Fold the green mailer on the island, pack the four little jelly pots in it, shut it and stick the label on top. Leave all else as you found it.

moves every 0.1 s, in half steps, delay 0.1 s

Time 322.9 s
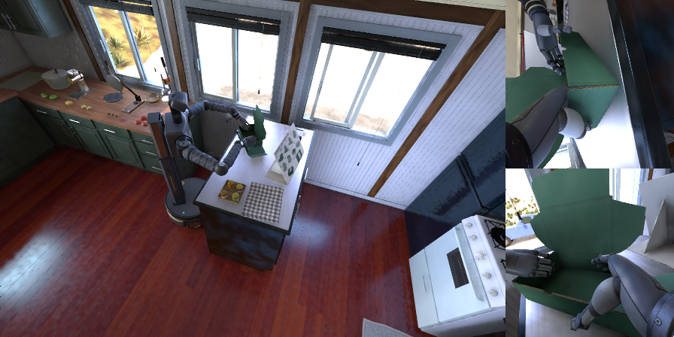C547 R507817627491565575594480529096t515481620i521612621m504613622r485613619l469615594e462785508 L506827677565573522469500595005t504462622i521443624m505442624r487443621l473442609e402802730

Rl504502498
R503510503r496499501 L498516501
Rt500499499i500501499m500501499r496500500l505502497
R501504502t500494496i500509493m500509493r495509493l504506492 Lt512476491i499509496m500505498
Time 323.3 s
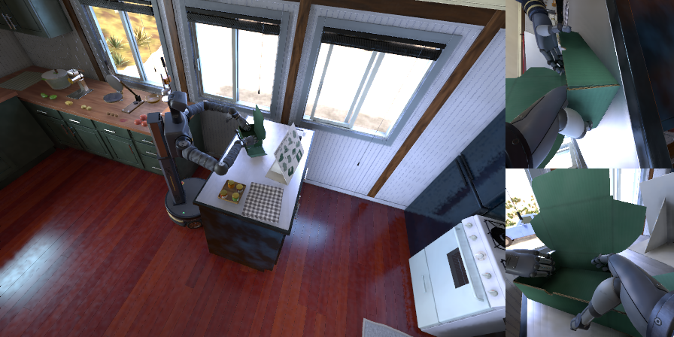C547 R507817628491565575594480529096t515481620i521612621m504613622r485614618l469616593e462785509 L506827677566572522469500595005t504462622i521443624m505442624r487442621l473442609e402802730

R500496500t499490494i500510493m500510493r496510492l503509489 L500516500r501504498
R500486500t500491495r497509493 Lt512475490i499510496m500506498l500502499
R500478500t498497498i500499501m500498501r499502499l505502496
R498456491t500512507i500489508m500488508r502490507l504490509 L498516501t511475491r500503499
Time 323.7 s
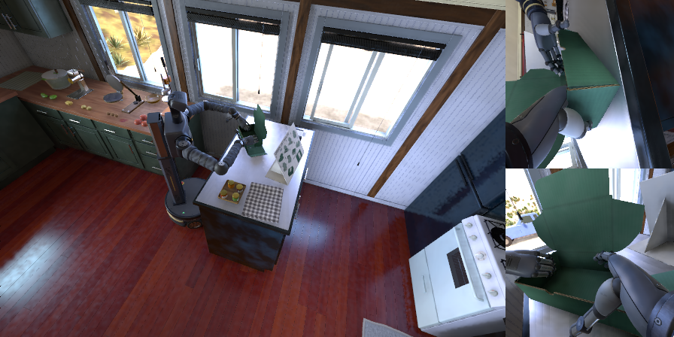C547 R506816628490565575594482529096t515473615i521621614m504622615r484622612l469622587e462784509 L506827677566572522469500595004t504462622i520443623m505442624r488443621l473442609e402802730

R494428481500498497500t500512507i500488508m500488508r503489508l503489511e487450482
R493434480499490490500t501511506i500492505m500490506r501489507l502488510e483448477 L497516503502502499500
R493464485498478483500t501506503i500494503r500496503l501495504
R496488490497474479500i500497501r500497502l500495503 L498516507501502502500
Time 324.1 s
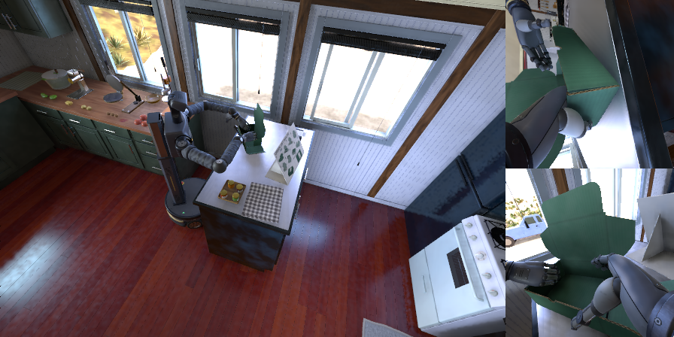C547 R505803625489565575592479532096t515483621i521610622m504610623r487611619l472610598e460775505 L506827676567571520470501595004t503462622i520443624m505442624r488442621l473443609e401802730

R498492491497476479500i500497501r500499500l500497502 L497516508
R499494490499476480500e492502488
R498494489499476480500e494534484 L495516507500502503500
R497494487497474479500e497554487 L495516507
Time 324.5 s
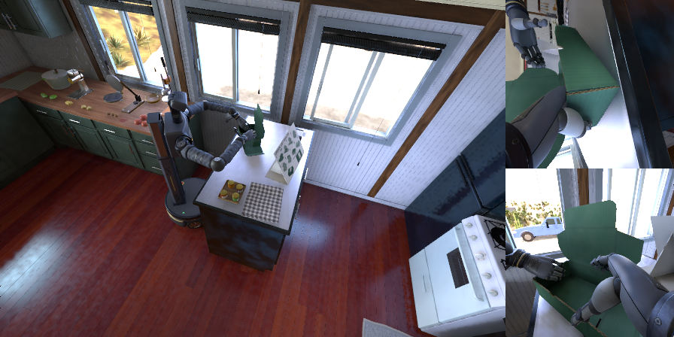C547 R504800622486568572580466548096t515487623i521607623m504608624r487608621l472606601e458771503 L506827677567571520471500596004t503461622i520442624m505442624r488442622l473442609e401802730

R495492485499472477500e498560491 L494516508501502502500
R494494484499472477500 L494516508501504502500t510476490r500505498
R494492484498472476500
R495492485498472476500 L497516508
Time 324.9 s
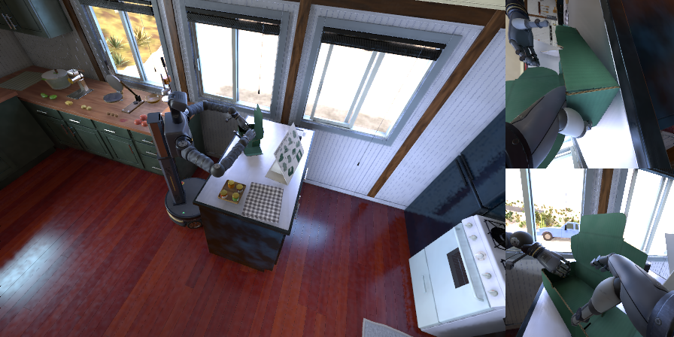C547 R502799618484572568563455563096t515487623i521607623m504608624r487608621l472606601e457782501 L505827677568571519473500596004t503461622i520442624m505442624r488442622l473442609e400802731

R497494487499472477500 L495518507501502502500
R498494489499474480500 L495518507
R499496493500486487500
R500500500
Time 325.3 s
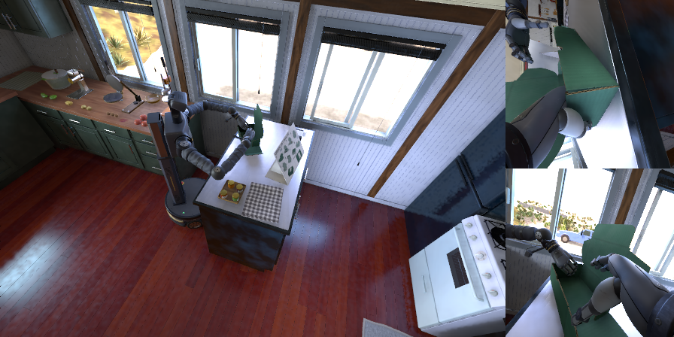C547 R502797614483575563540447574096t515487623i521607623m504608624r487608621l472606601e458789502 L505827678568571518474500597004t503461622i520442624m505442624r487442621l473443609e400802731

hold
hold
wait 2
R500500503 Lt509476491m500507497l501501500
R498500504
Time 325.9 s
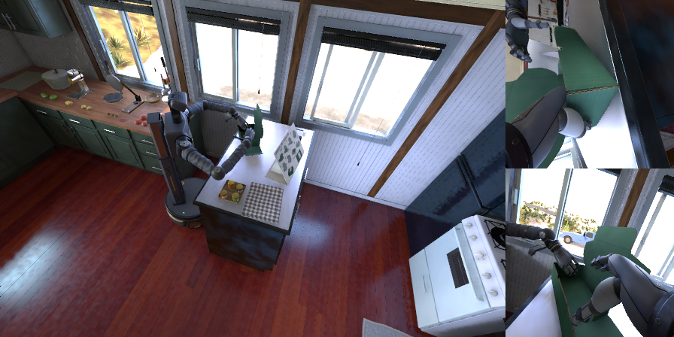C547 R501797614484576563538446575096t515487623i521607623m504608624r487608621l472606601e458789502 L505827678568571518474500597004t503461622i520442624m505442624r487442621l473443609e400802731

hold
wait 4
Rm500499500
Rt500501501i500499501m500499501r500499501
Rl500499501
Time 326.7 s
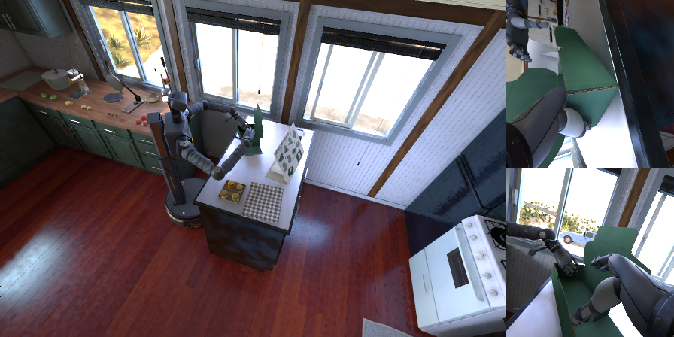C547 R501797614484576563538446575096t515487623i521607623m504608624r487608621l472606601e458789502 L505827678568571518474500597004t503461622i520442624m504442624r487442621l473443609e400802731

hold
hold
hold
R498502501499496498500t499504502i500499500m500499500r500499500
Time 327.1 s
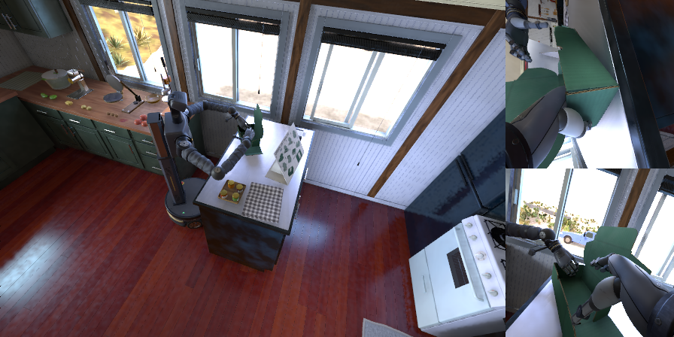C547 R501797614484576563538446575096t516488623i521606624m504607625r487607622l472604602e458789502 L505827678568571518474500597004t503461622i520442624m504442624r487442621l473443609e400802731

R493506495499486490500t499513502i500491501m500490500r500490500l500494504 L498520504503502500500t510468485i500515493m500509495r501506498
R488512489497476481500t500514501i500487501m500488500r500488500l500491505 L498522501504502499500t511466483i500517493m500510495
R484516485497472479500i500486501m500488500r500489500 L498522501504500499500t511465483i500517493
R483516486499470477500i500488500m500488500r500488500l501493503 Lm501510496
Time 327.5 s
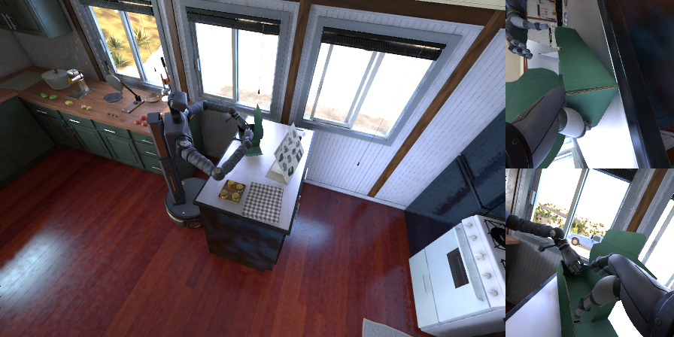C547 R499799612483578560523444579081t515500625i521594625m504597625r487597622l472598606e458791503 L505827677568570519474499597003t502461622i520443623m504442624r487442621l473443609e400802731

R483514486498470476500i500489500m500488500r500488500l501491503e502510506 L498522504503502500500
R483514486496470477500t499502498i500489500m500488500r500488500l500491502e504500505
R484516485496470477500t499510500i500495500m500495500r500495500l500493501 L498522507
R485520486497472479500t500512500i500496500m500495500r500495500l500495500
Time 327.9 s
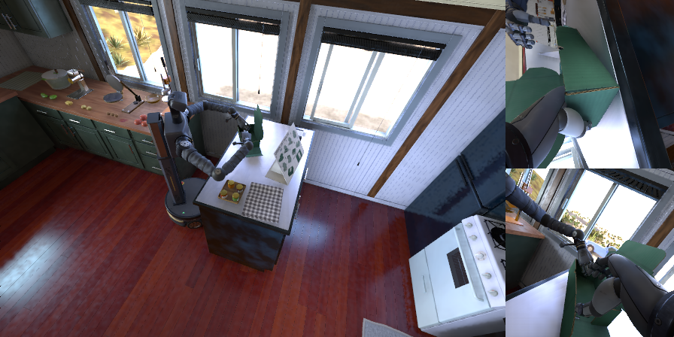C547 R495802608485582555494444582061t515505624i521580626m504582625r487582622l472587609e458794503 L505827677568570520474498596003t502462622i521444624m504443624r487442621l473443609e401802731

R492534494500482487500t500504500i500497500m500498500r500496500l500495500
R501550502t501514499i500489499m500493499r500497500l500496500
R505550503t500500499i500499500m500499500
R508540503t501515498i500495499m500495499
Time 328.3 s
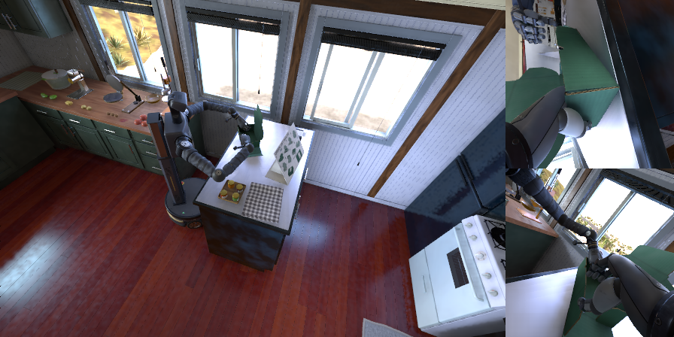C547 R493810607486583553481445581042t515518624i521573625m504577625r487579622l472581609e458797504 L505827677568571520474498596003t502462622i521444624m504443624r487442621l473443609e401802731

R519524507t499497500i500505500m500501500
R533512511
R547504520t499492501e523494536
R553502531t499493500
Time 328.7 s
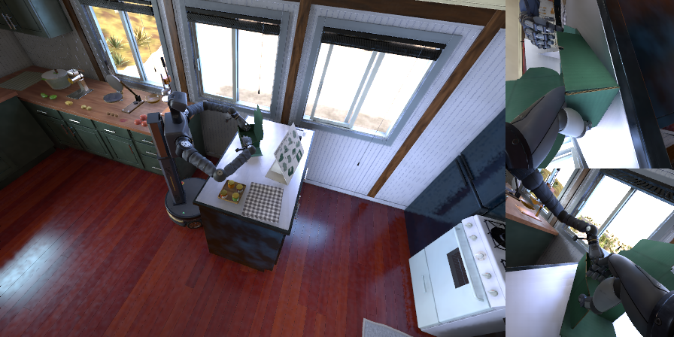C547 R498814608485583553481445581042t516520624i521576625m504577625r487579622l473581609e459800507 L505827677568571520474498596003t502462622i521444624m504443624r487442621l473443609e401802731

R548502543t498493500
R537502552t497495500
R524500561
R508502564t497499500
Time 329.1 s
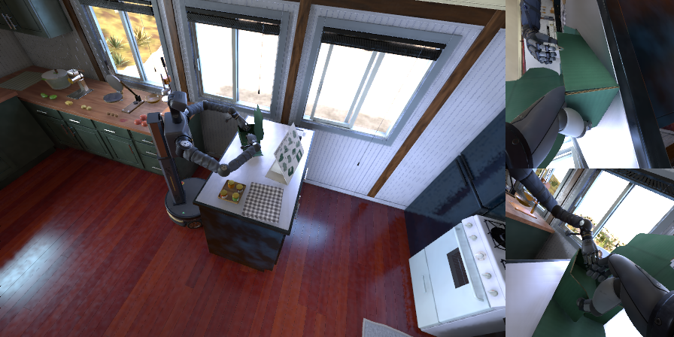C547 R507814617485583553481445581049t517513624i521577625m504577625r487579622l472581609e465799519 L505827677568571520473498596003t502462622i521444624m504443624r487442621l473443609e401801731

R491502563
R479500558t497502500e507498520
R467500547e504496507
R462500535t498504501e500496497
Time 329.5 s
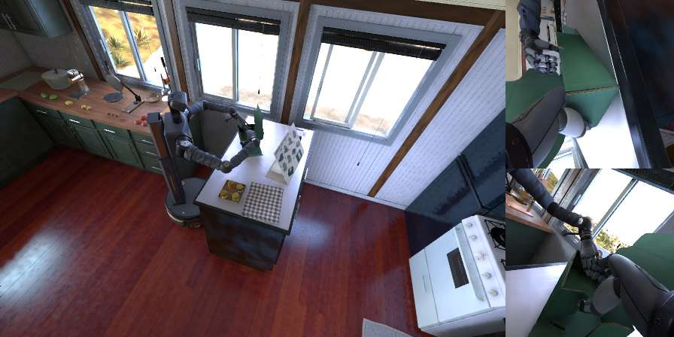C547 R504814630485584553481445581050t514512624i521577625m504577625r487579622l472581609e468799527 L505827677568571520473498596003t502462622i521444624m504443624r488443621l473443609e400802731

R463502524e496504493
R466502516t500504500e495504488
R477502510t501504500
R496502501t502504500
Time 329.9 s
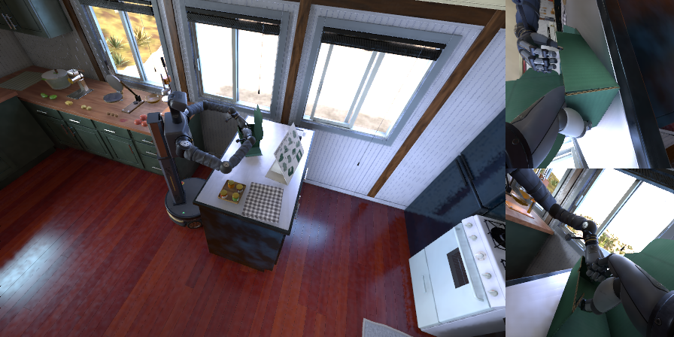C547 R496814634486584553481445581048t512514625i521577625m504577625r487579622l473581609e468799526 L505827677568570520474498596003t502462622i521444624m504443624r488443621l473443609e400802731

R529502488t502504500
R558494476
R555462466t502502499
R537432457499500498500t502505499i500496500m500496500r500496500l500496500
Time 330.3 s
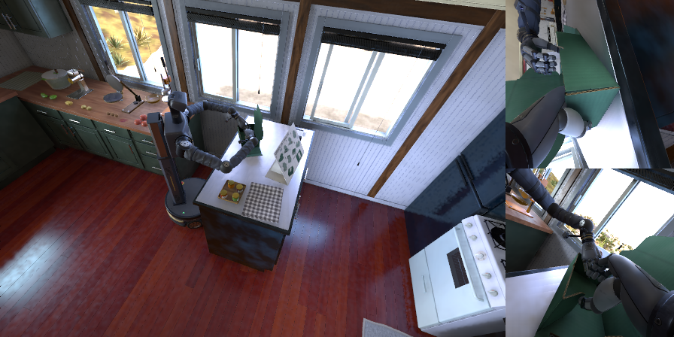C547 R503813631485583553481445581045t514517625i521577625m504577625r487579622l473581609e468799527 L505827677568570520474498597003t502462622i521444624m504443624r488443621l473443609e400802731

R523438444492502488500t501506499i500498500m500499500r500495500l500495500e496450464
R515464432485504479500t501508499i500497500m500499500e487452448
R511484421481504472500t500499500m500498500
R513496417481504472500t500508499i500495500m500497500
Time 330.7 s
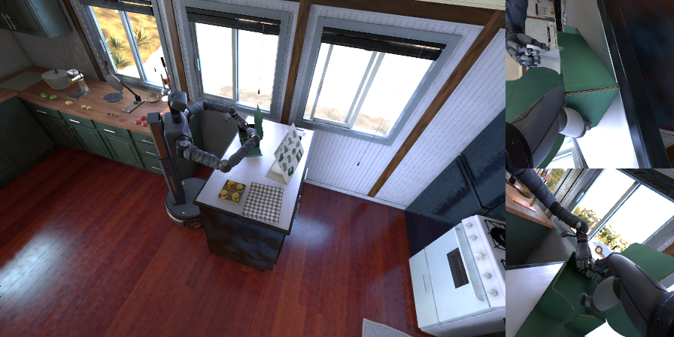C547 R508802617496588547477453585035t516525624i521574625m504576625r488574622l472576609e468790520 L505827677568570520474498596003t502462622i521444624m504443624r488442621l473443609e400802731

R520512416482504473500t499496501i500499500
R531528420485504476500
R541546425486502481500e477502464
R545554430486502483500e481502472
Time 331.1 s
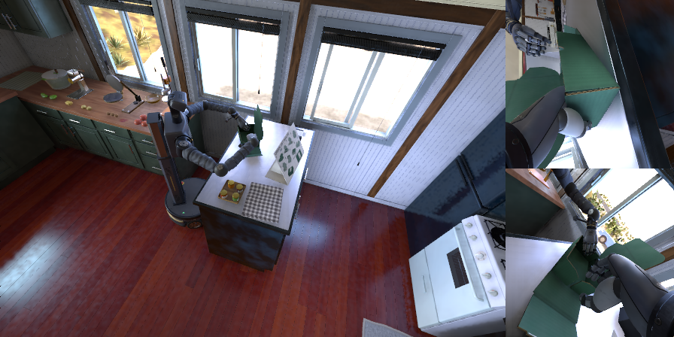C547 R513805598515592536472469591036t515522624i521572625m504573625r488574622l472576609e462788509 L505827677568570520474498597003t502462622i521444624m504443624r488442621l473443609e400801731

R541552438487502485500
R535544452491502487500
R522524473
R509508492
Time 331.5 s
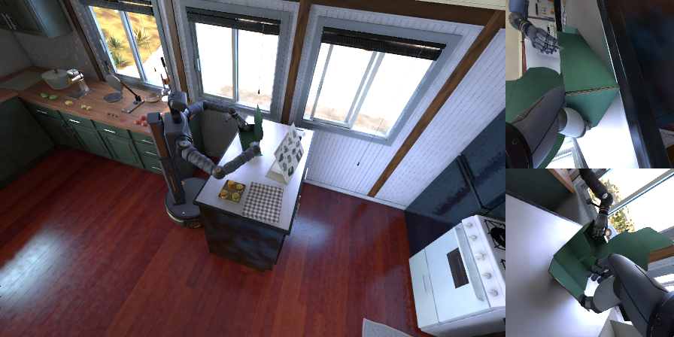C547 R522815585526592529470479593037t515521625i521573625m504573625r488574622l472576609e459789504 L505827677568570520474498596003t502462622i521444624m504443624r488442621l473443609e400802731

hold
hold
R496516498497502500500t500505500i500496500m500497500r500495500l500496500
R489530494497504500500m500496500l500495500
R488536492500506500500t500505500i500496500m500496500r500495500l500495500
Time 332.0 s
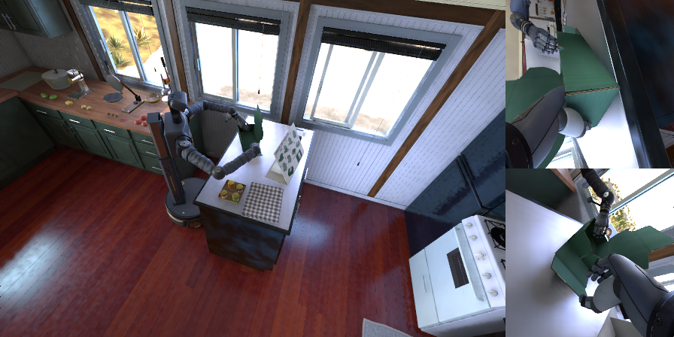C547 R521817584526592528471480593035t515522625i521572625m504572625r487573622l472575609e458790503 L505827677568570520474498597003t502462622i521444624m504443624r488442621l473443609e400802731

R489534496t500505500i500496500m500496500r500494500l500495500
R492534507500502500500t500505500i500496500m500496500r500494500l500495500
R497528518t500505500i500496500m500496500r500494500l500495500
R498514525t500504500i500496500m500496500r500494500l500495500
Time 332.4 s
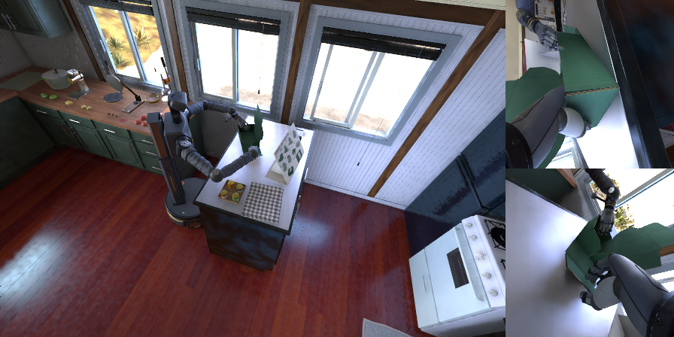C547 R519824583527592527474480594023t515528625i521566625m504567625r488565622l472568609e455793500 L505827677568570520474498597003t502462622i521444624m504443624r488442621l473443609e400802731

R498498528t500505500i500496500m500496500r500494500l500495500
R497484527t500500499i500501500m500496500r500494500l500495500e511486509
R498478525m500496500r500494500l500495500
R497480527m500496500r500494500l500494500
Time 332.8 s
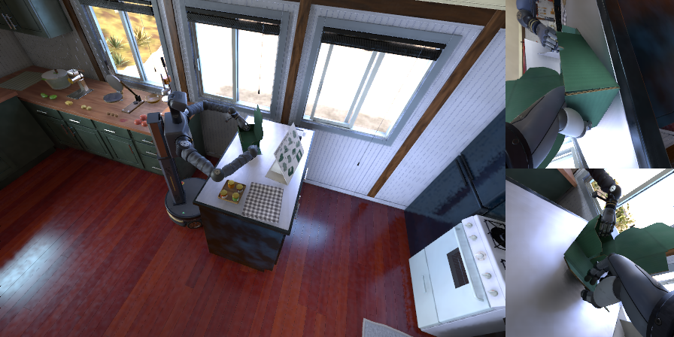C547 R518824588527592527474480594016t514531625i521562625m504562625r487558622l472562609e457792501 L505827677568570520474498597003t502462622i521444624m504443624r488443621l473443609e400802731

R498484528t501500500m500496500r500495500l500494500
R498486525t501500500m500496500l501495500
R498490525m500495500
R498490523493502501500t500501500m500495500
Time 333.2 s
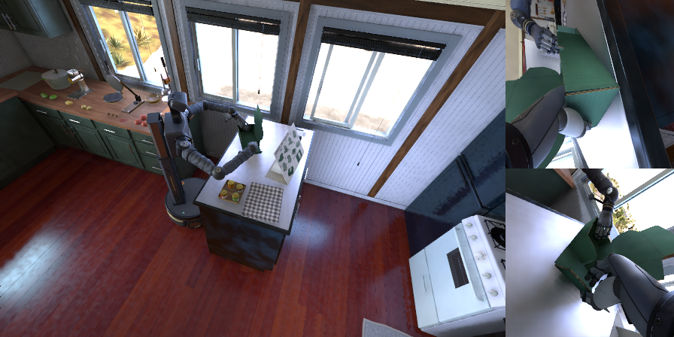C547 R517820593527592527474480594017t515528624i521565625m504557625r487551622l472554609e459790504 L505827677568570520474498597003t502462622i521444624m504443624r488442621l473443609e400802731

R500484518487504498500m500495500
R500470516490504498500t500507499i500498500m500500499r500504500l500503500
R500458516t501515496i500494498m500500498
R500450524t502522493i500490497m500498498l500503500
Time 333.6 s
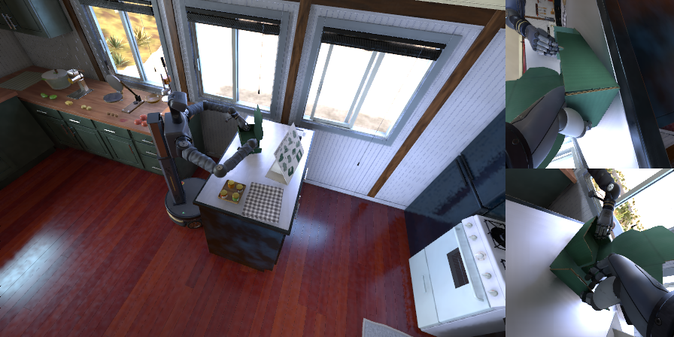C547 R516816597529593521476486596015t515528624i521564625m504551625r487552622l473554609e461787507 L505827677568570520474498597003t502462622i521444624m504443624r488443621l473443609e400802731

R498446534t502519493
R493450543i500494499m500496499r500499500l500499500e517472525
R492458552t501512496m500493497r501496498e516470531
R492468558m501491497r501495498 Lt510465482r501506498l500501500
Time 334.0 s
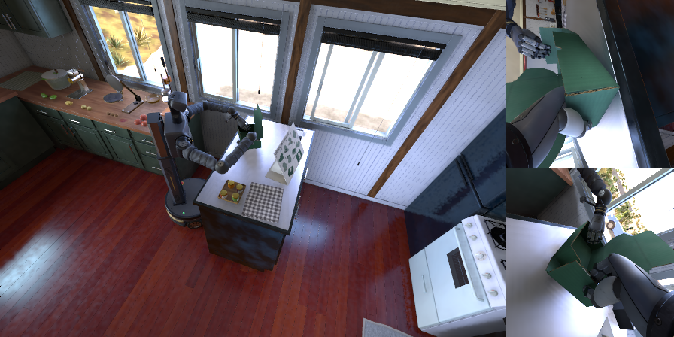C547 R515805603529594520476486596000t515539622i521555622m504553625r487555622l472557610e464782511 L505827678568570519474499597003t502462622i521444624m504443624r488443621l473443609e400802731

R493478559t502514495i500497499l501498499
R492488558t502515495l501498499
R494496548t501512496m500494497r500497499
Rt500504499i500499500m500498499r500499499l500500501 Lt510465483l500503499
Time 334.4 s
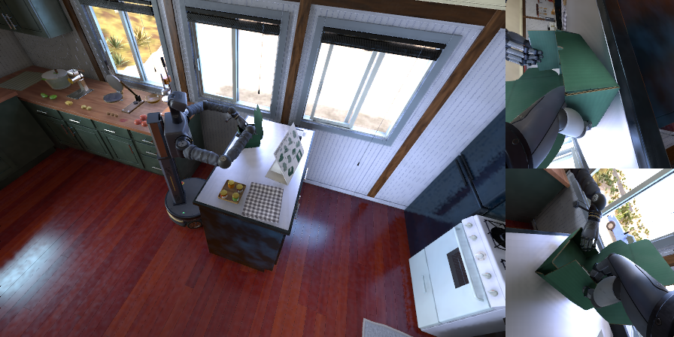C547 R513799615528594520475487596000t515538622i521553623m505552625r488555622l473556609e468778520 L505827677568570519474499597003t502462622i521444624m504443624r488443622l473443609e400802731

R503502497t500499500i500501500m500501500r500500499l499502501
R511500470t500498499i500503500m500502499r500502499l500503500
R513498451t500497499i500504500m500503499r500503500l500502499
R514500446t500496500i500505501m500504500r500504500l500505500
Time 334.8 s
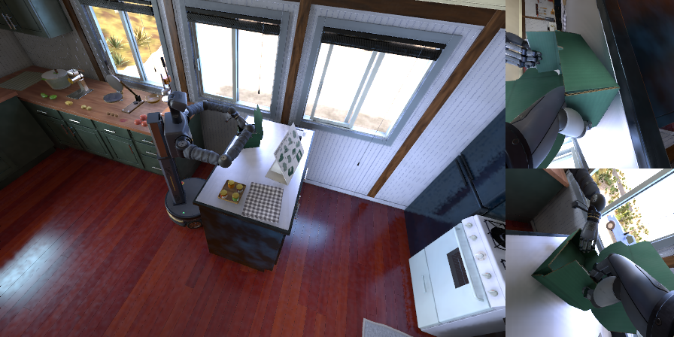C547 R513799615529594520475487596003t515536623i521554623m505554626r488556622l472557610e468778520 L505827677568570520474498597003t502462622i521444624m504443624r488443622l472443609e400802731

R514500449t500486501i500515502m500513500r501511500l500512500e483500465
R512492458t500483502i500517502m499519500r500516500l500517500
R508486469m499514500
R505490485m499509501r500508500l500509500
